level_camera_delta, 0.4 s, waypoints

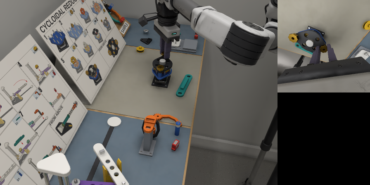R 105 602 971, 1 100 0, -38 1 93, 23. Camera 697, 1 63 78, 100 -2 0

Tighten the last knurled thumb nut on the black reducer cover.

R499500501501609500477
